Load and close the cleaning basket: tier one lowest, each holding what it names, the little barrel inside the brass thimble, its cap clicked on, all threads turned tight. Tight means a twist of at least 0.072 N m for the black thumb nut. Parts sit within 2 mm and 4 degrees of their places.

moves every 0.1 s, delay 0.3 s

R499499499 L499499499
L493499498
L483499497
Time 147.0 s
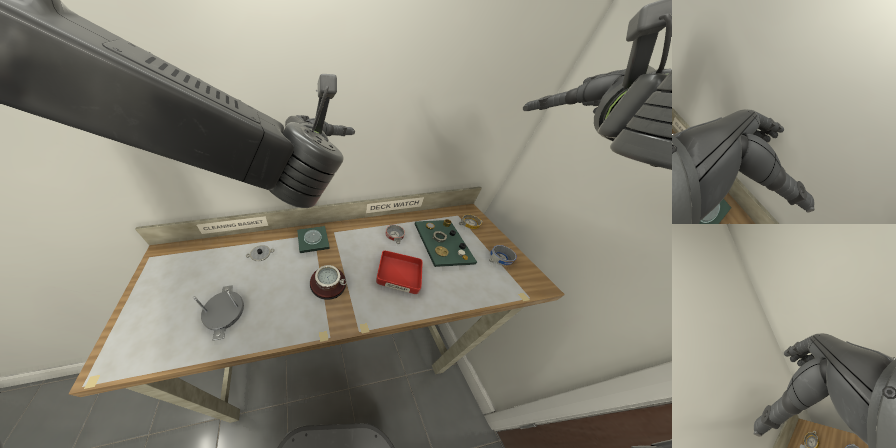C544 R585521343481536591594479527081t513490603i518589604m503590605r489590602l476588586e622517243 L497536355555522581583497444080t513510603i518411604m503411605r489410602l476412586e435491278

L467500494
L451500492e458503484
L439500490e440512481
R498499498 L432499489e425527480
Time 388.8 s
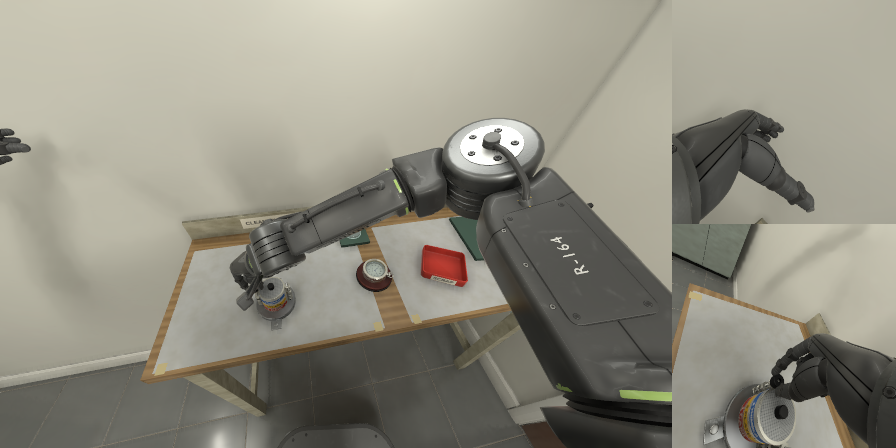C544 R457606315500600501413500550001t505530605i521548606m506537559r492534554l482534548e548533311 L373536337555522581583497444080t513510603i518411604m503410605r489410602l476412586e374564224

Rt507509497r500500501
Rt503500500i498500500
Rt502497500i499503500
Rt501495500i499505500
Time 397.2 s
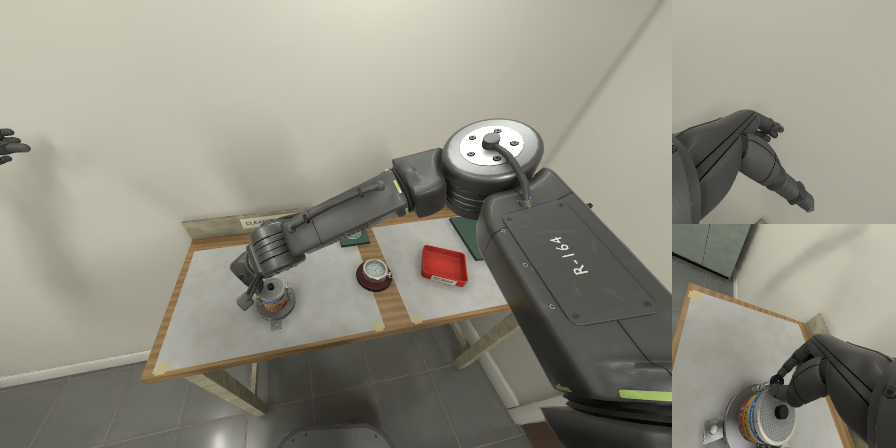C544 R457606315500600501413500550005t513527604i513552605m506537560r492534554l482534548e548534310 L373536337555522581583497444080t513510603i518411604m503410605r489410602l476412586e374564224

Rt487504500i511496500
Rt489506500i510494500
Rt496507500i505493500
Rt503509500i499492499
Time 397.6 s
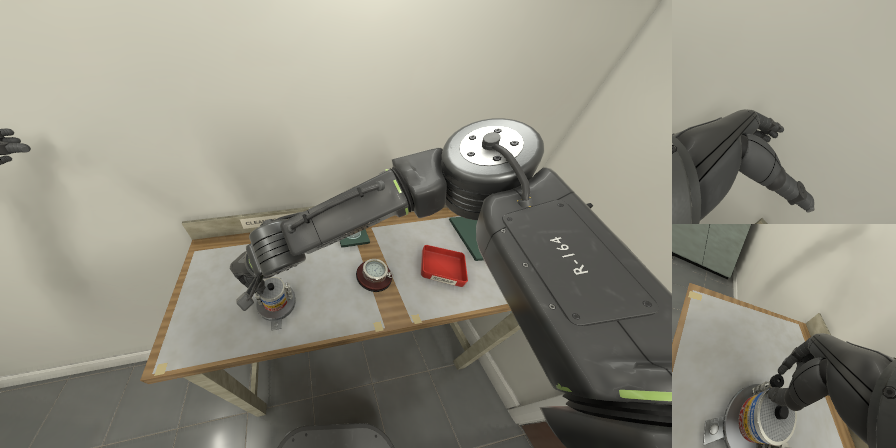C544 R457606315500600501413500550011t511523604i516556605m506537560r492534554l482534548e548534311 L373536337555522581583497444080t513510603i518411604m503410605r489410602l476412586e374564224

Rt507510499i494490498
Rt509506499i495493498
hold
Ri497495498
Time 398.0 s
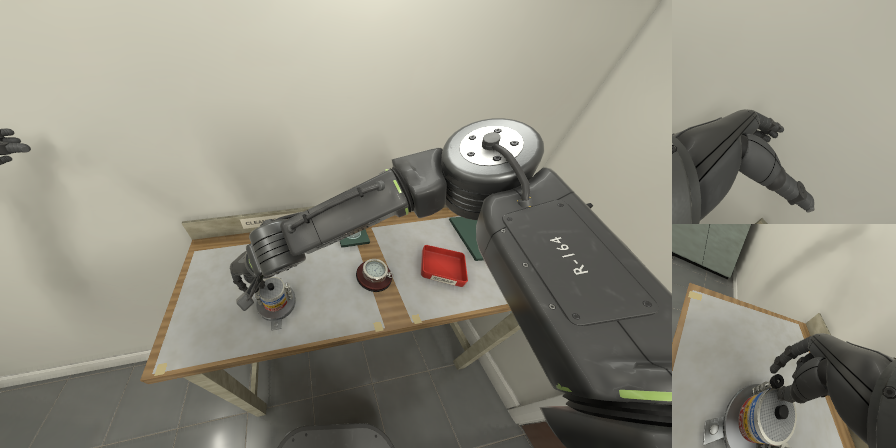C544 R457606315500600501413500550000t502530605i525548605m506537560r492534554l482534548e548534311 L373536337555522581583497444080t513510603i518411604m503410605r489410602l476412586e374564224

Rt507506498i496495497
Rt508506498i495495497
Rt508507498i495494497
Rt508507497i495493497
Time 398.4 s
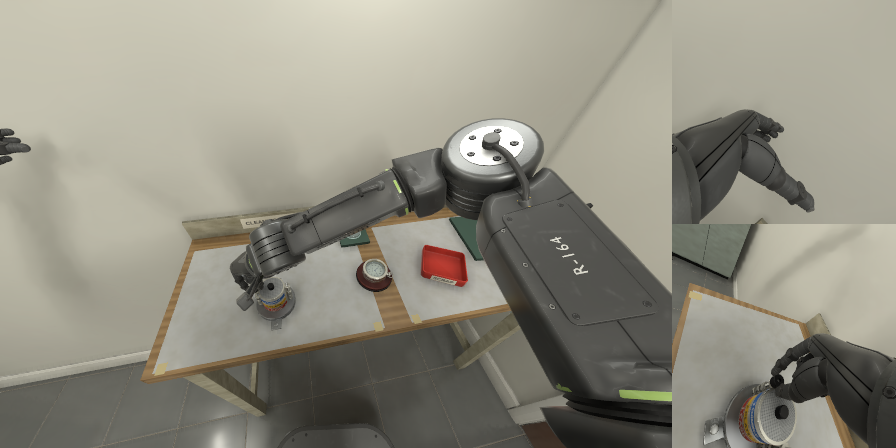C544 R457606315500600501413500550000t505530605i522547606m506537560r492534554l482534548e548534311 L373536337555522581583497444080t513510603i518411604m503410605r489410602l476412586e374564224

Rt507508497
Rt507509497
Rt503500500i498500500
Rt502497500i499503500
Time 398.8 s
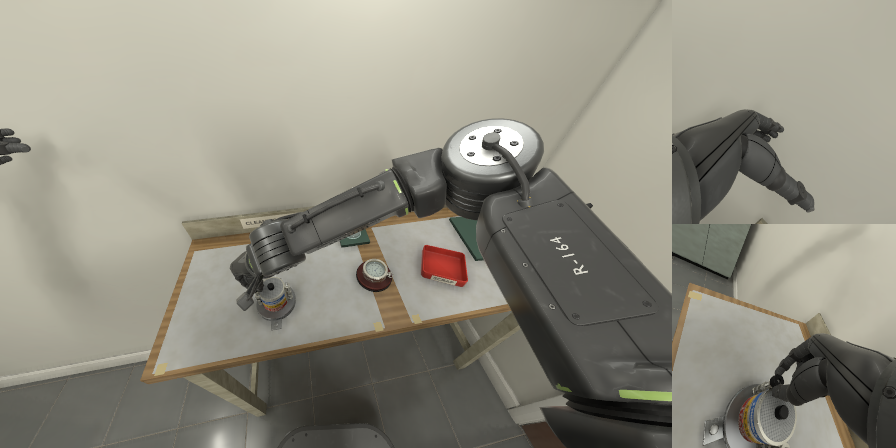C544 R457606315500600500413500550004t509528605i516551605m506537560r492534554l482534548e548534310 L373536337555522581583497444080t513510603i518411604m503410605r489410602l476412586e374564224

Rt501495500i499505500
Rt499496500i501504500
Rt493498500i506502500
Rt488503500i510497500
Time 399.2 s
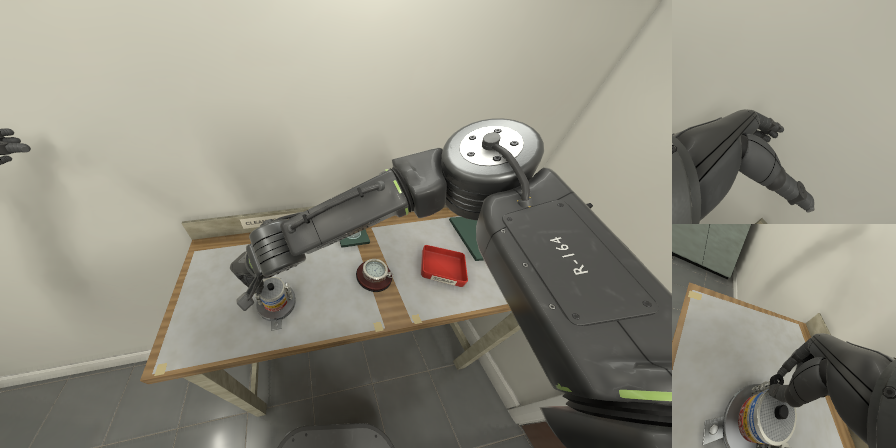C544 R457606315500600501413500550007t513526605i513553606m506537560r492534554l482534548e548534310 L373536337555522581583497444080t513510603i518411604m503410605r489410602l476412586e374564224

Rt488506500i512494500
Rt493507500i507493500
Rt500508499i501493499
Rt506509499i496491498
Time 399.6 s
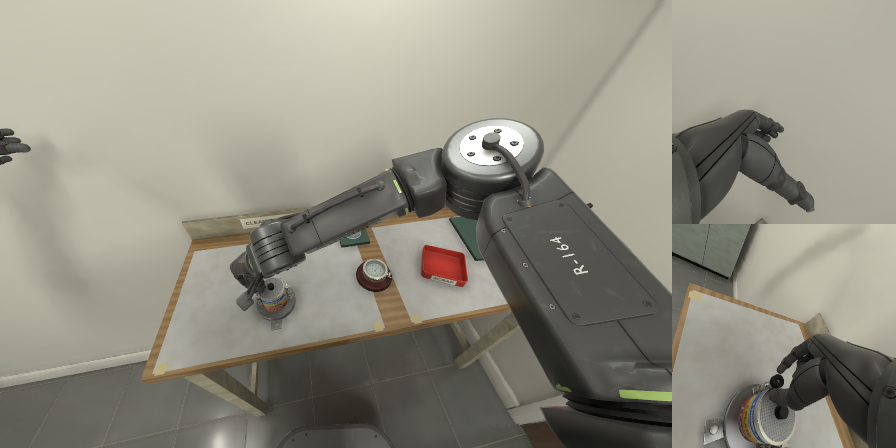C544 R457606315500600501413500550011t508523605i518556606m506537560r492534554l482534548e548534311 L373536337555522581583497444080t513510603i518411604m503410605r489410602l476412586e374564224

Rt507509498i494491497
Rt508505499i496494498
Ri496495498
Rt508505499i496495498
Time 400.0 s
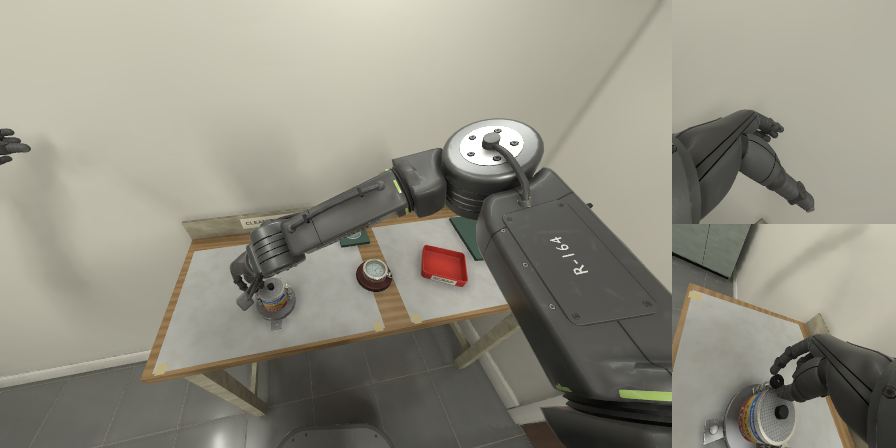C544 R457606315500600501413500550000t503531604i524547605m506537560r492534554l482534548e548534311 L373536337555522581583497444080t513510603i518411604m503410605r489410602l476412586e374564224

Ri496495498
Rt508506498i495494497
Rt509506498
Rt509507497i496493497
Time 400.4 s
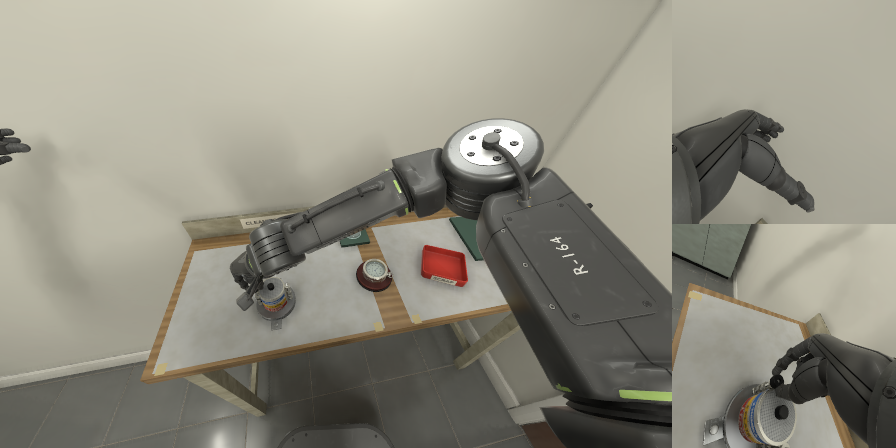C544 R457606315500600500413500550001t505530604i521549606m506537560r492534554l482534548e548534310 L373536337555522581583497444080t513510603i518411604m503410605r489410602l476412586e374564224

Rt508508497i497492497
Rt507509497
Rt503499500i498501500
Rt501495500i499505500
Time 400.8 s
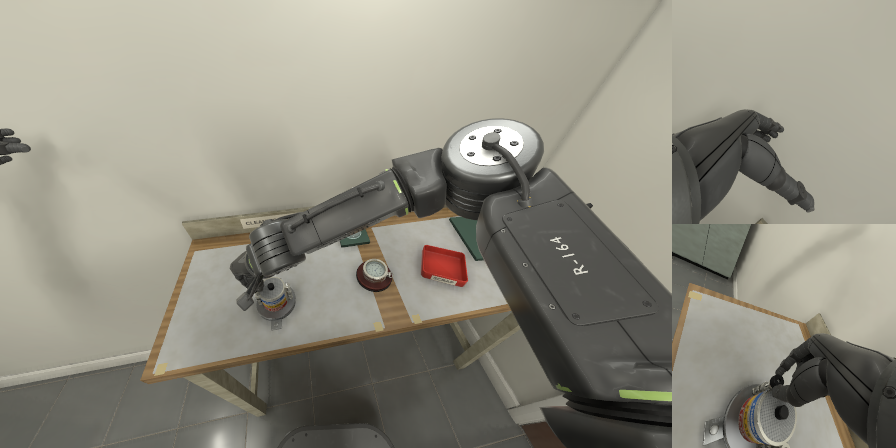C544 R457606315500600501413500550005t510527604i515551605m506537560r492534554l482534548e548534310 L373536337555522581583497444080t513510603i518411604m503410605r489410602l476412586e374564224

hold
Rt496497500i504503500
Rt491501500i509499500
Rt487505500i512495500
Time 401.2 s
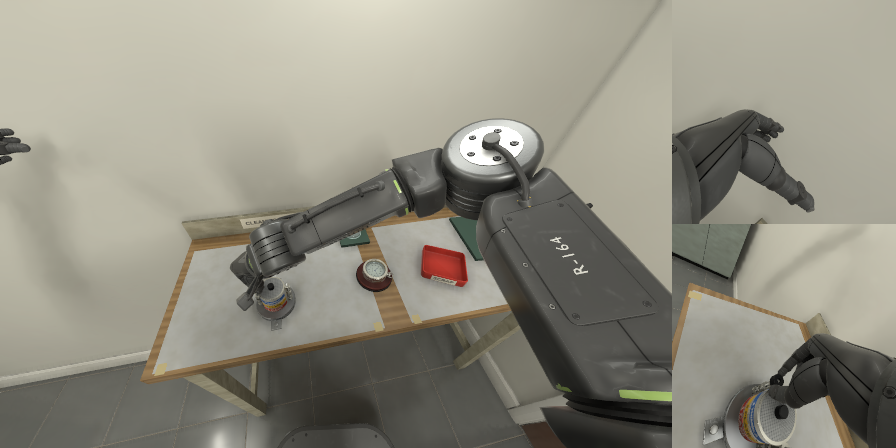C544 R457606315500600501413500550008t514524604i513554605m506537560r492534554l482534548e548534311 L373536337555522581583497444080t513510603i518411604m503410605r489410602l476412586e374564224

Rt490507500i509494500
Rt496507499i503493499
Rt504509499i498492498
Rt508509499i495490498
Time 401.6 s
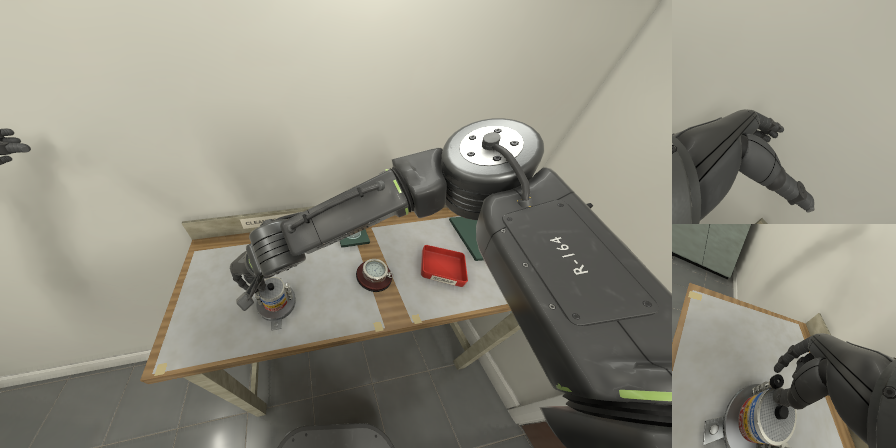C544 R457606315500600501413500550008t503525605i523553606m506537560r492534554l482534548e548534311 L373536337555522581583497444080t513510603i518411604m503410605r489410602l476412586e374564224

Rt508505500i495493499
hold
Rt507505499i496495498
Rt508505498i496495497
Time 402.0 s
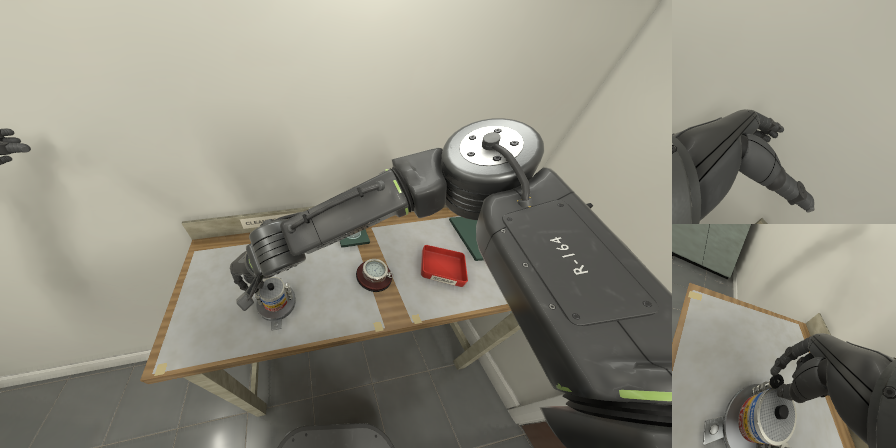C544 R457606315500600501413500550000t504531604i523547605m506537560r492534554l482534548e548534311 L373536337555522581583497444080t513510603i518411604m503410605r489410602l476412586e374564224

Rt509505498i496495497
Rt509506498i496494497
Rt509507498i496493497
Ri496492497
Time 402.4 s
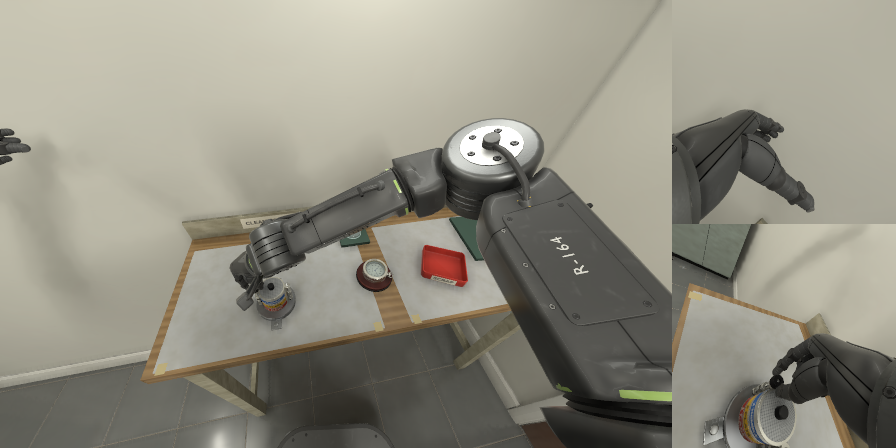C544 R457606315500600501413500550001t505529604i520549606m506537560r492534554l482534548e548533311 L373536337555522581583497444080t513510603i518411604m503410605r489410602l476412586e374564224

Rt507509497
Rt504499500i498501500
Rt503497500i499503500
Rt501495500i499504500
